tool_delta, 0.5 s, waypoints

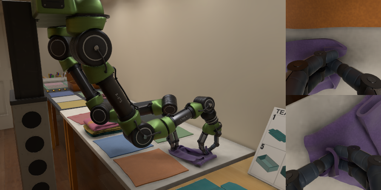R 293 509 1057, -20 98 -5, -96 -21 -20, 0, tips 0 -5 141, 12 9 145, -12 9 144. L 142 515 1121, 21 97 -16, -33 22 92, 0, tips 0 0 143, 12 -1 146, -12 -1 146. Base. Camera 538, -1 21 98, 100 3 0

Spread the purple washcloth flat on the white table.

R500502498500500501500t500521487i500481490m500481490 L500500498500499501500t500475483i500524486m500522487 B499500500
